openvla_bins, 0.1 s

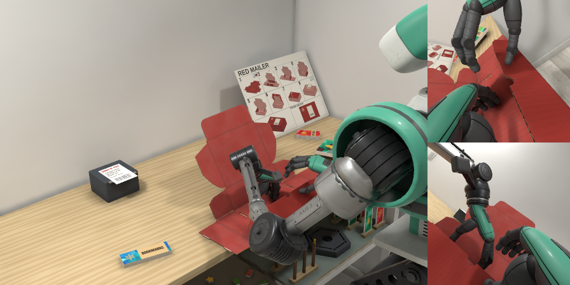R 247 119 1499, -63 52 58, -66 -75 -4, 52, tips 16 15 124, 21 82 125, 4 82 125, -12 83 121, -28 85 109. L 156 181 1518, -3 88 48, -66 34 -67, 76, tips 15 -1 124, 21 -93 125, 4 -92 125, -12 -93 122, -28 -94 107. Base. Camera 1644, -3 -91 -42

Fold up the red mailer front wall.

134 127 121 128 128 128 135 128 127 128 128 128 128 128 128 128 128 128 128 128 128 128 128 128 128 128 128 128 194 128 128 128 128 128 128 128 128 128 128 128 128 128 128 128 128 128 128
